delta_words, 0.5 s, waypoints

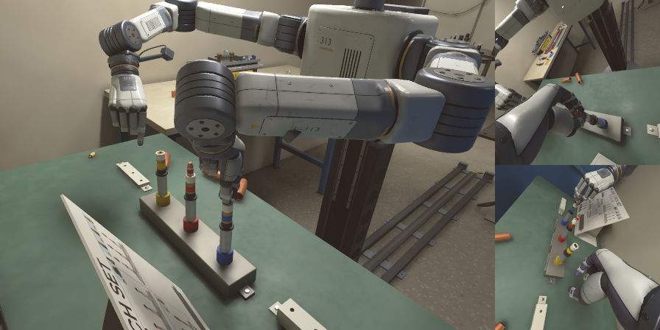R -229 330 714, 0 100 1, 36 1 -93, 12, tips 15 28 124, 15 66 126, 7 43 74, -10 41 66, -22 39 59. L -12 317 472, -1 100 1, -14 1 -99, 2, tips 16 -38 123, 23 -58 124, 6 -52 124, -10 -43 56, -22 -42 51. Base. Camera 502, 3 48 88, 100 -7 0

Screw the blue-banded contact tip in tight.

R up 1 away 1 tipleft 1 open 1t500500500i501501500m500500500l500500500 L right 1 up 1 tipnear 1 ccw 10 open 5t500504500i500497500m500497500r500500500l501501501 B500499500
